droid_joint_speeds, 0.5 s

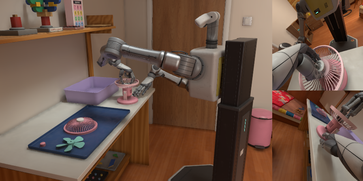R joints 37 22 -19 89 -114 88 133, 574 -41 1, 2 6 -100, 10 99 6, 39, tips 30 105 101, 29 155 104, 5 165 110, -19 157 105. L joints 97 50 -110 72 -27 78 66, 606 137 140, 0 -1 -100, 71 71 -1, 38, tips 14 -22 134, 25 -76 136, 7 -76 136, -11 -45 62. Torso joints 612. Base. Camera -539 1296 594, 64 -70 -30, -74 -67 -3

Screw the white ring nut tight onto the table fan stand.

[0.00, 0.00, 0.00, 0.00, 0.00, 0.00, 0.00, 0.77, 0.000, 0.000, 0.000, 0.000, 0.000, 0.000, 0.000, 0.000, 0.000, 0.000, 0.000, 0.000, 0.15, -0.45, -0.04, -0.33, -0.68, 0.82, -1.61, 0.78, 0.000, 0.000, 0.000, 0.000, 0.000, 0.000, 0.000, 0.000, 0.000, 0.000, -0.004, -0.001, 0.002, 0.000, 0.000, 0.000]
